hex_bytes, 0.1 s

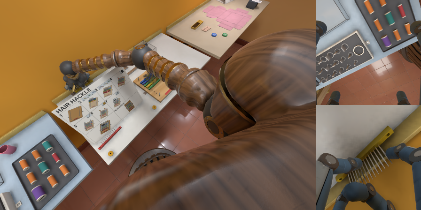R -587 708 577, -40 85 35, -64 -53 56, 0, tips 0 -30 178, 59 0 181, 0 -26 114, -59 0 181. L -722 430 -99, 0 100 0, 44 0 90, 195, tips 0 110 179, 110 0 179, 0 -110 179, -110 0 179. Base. Camera 766, 0 88 48, 100 0 0

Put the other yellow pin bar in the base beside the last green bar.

7FF81D7DF800800800FFF800800800800800800800800800800800800800800800800800800000800800800800800800800800800800800800800800800
